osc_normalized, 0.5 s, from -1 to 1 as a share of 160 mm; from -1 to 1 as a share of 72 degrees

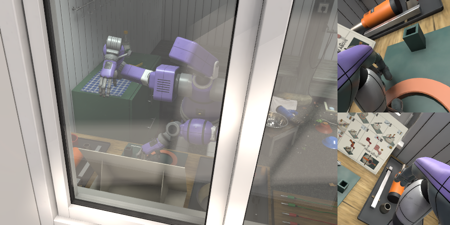R 285 -424 303, 0 0 -100, 100 0 0, 96, tips 15 -12 123, 21 106 124, 4 106 125, -13 107 122. L 434 -190 24, 2 -7 -100, -45 89 -7, 24, tips 18 -19 106, 17 -71 107, 6 -44 74, -10 -40 65. Base. Camera 1697 146 1087, -84 -16 -51, -22 97 5

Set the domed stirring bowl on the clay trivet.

[0.000, 0.000, 0.000, 0.000, 0.000, 0.000, -1.00, 0.000, 0.000, 0.000, 0.000, 0.000, 0.000, 0.000, 0.000, 0.000, 0.000, 0.000, 0.000, -0.004, -0.001, 0.287, 0.000, 0.000, 0.000, 0.57, -0.005, -0.009, -0.001, 0.000, 0.000, 0.000, 0.000, 0.000, 0.000, 0.000, 0.000, 0.000, 0.000, 0.000, 0.000]
